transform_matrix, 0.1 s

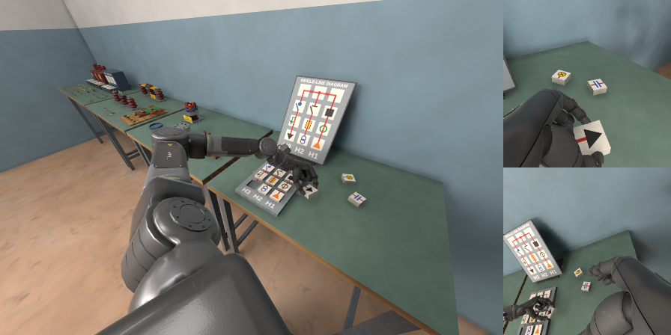R 460 -61 373, -22 87 -45, 97 14 -20, 96, tips 15 -12 123, 21 106 124, 4 106 125, -13 107 122, -28 104 102. L 453 322 78, -4 -67 -74, -99 10 -3, 24, tips 15 -19 124, 16 -73 125, 6 -45 62, -10 -42 56, -22 -42 51. Base. Head 57 39. Camera 57 73 547, 40 65 -64, 84 -54 -3
right matrix: 0.111 0.970 -0.217 0.460 0.482 0.139 0.865 -0.061 0.869 -0.201 -0.452 0.373; gripper: 0.096; thumb: 0.015 -0.012 0.123; index: 0.021 0.106 0.124; middle: 0.004 0.106 0.125; ring: -0.013 0.107 0.122; little: -0.028 0.104 0.102
left matrix: -0.098 -0.994 -0.044 0.453 -0.736 0.102 -0.669 0.322 0.670 -0.033 -0.742 0.078; gripper: 0.024; thumb: 0.015 -0.019 0.124; index: 0.016 -0.073 0.125; middle: 0.006 -0.045 0.062; ring: -0.010 -0.042 0.056; little: -0.022 -0.042 0.051
base: 0.000 0.000 0.000
head: 0.999 0.679

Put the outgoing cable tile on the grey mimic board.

right matrix: 0.112 0.970 -0.217 0.460 0.481 0.139 0.866 -0.060 0.869 -0.201 -0.451 0.373
left matrix: -0.248 -0.956 -0.158 0.433 -0.709 0.290 -0.643 0.353 0.661 -0.047 -0.749 0.080; gripper: 0.009; thumb: 0.017 -0.039 0.120; index: 0.018 -0.056 0.121; ring: -0.011 -0.043 0.056; little: -0.021 -0.042 0.051
head: 0.997 0.679
